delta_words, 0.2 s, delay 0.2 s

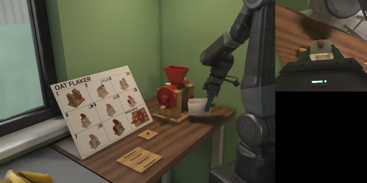R 307 425 1090, -24 97 9, -27 2 -96, 68. Base. Camera 503, -1 30 95, 100 5 0

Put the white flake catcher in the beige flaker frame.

R left 11 down 10 near 14 tipaway 1 cw 24 tipleft 5 close 10 B500500500
